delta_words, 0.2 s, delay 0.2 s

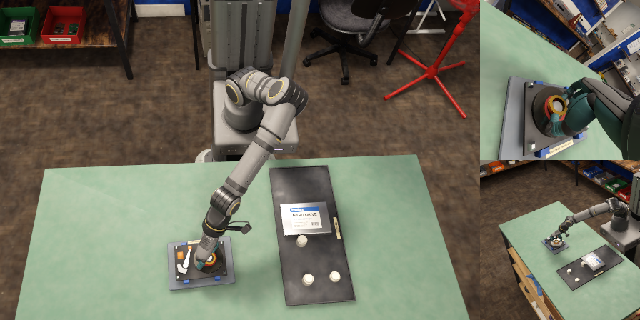R -56 1149 333, 0 100 0, -57 0 -82, 18, tips 14 18 90, 14 59 92, 5 38 55. Base. Camera 1190, 3 87 50, 100 -3 0

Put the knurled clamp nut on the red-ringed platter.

R right 1 down 1 cw 21 close 15t501504499i501495499m500500499 B500500500
